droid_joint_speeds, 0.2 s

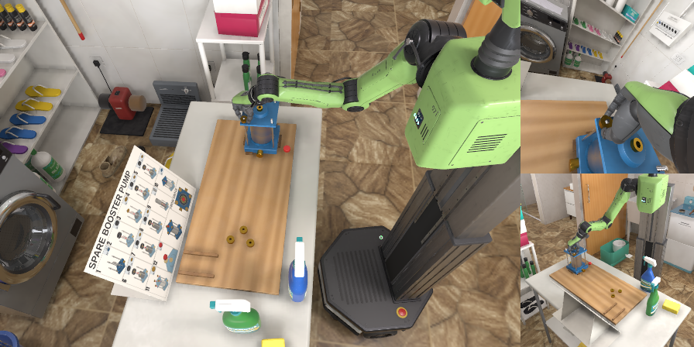R joints 14 26 97 -83 49, 538 -375 207, 4 3 -100, 68 -74 0, 9, tips 10 30 123, 15 64 125, 6 44 63, -10 42 56. Torso joints 909. Base. Camera 480 484 1169, 1 -54 -84, -100 7 -7

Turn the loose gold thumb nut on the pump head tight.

[-0.09, 0.04, 0.06, 0.05, 0.66, 1.00, 0.010, -0.001, -0.002, 0.000, 0.005, -0.002, 0.000, 0.002, -0.006, 0.000, 0.007, -0.006, 0.000, 0.000, 0.000, 0.00]
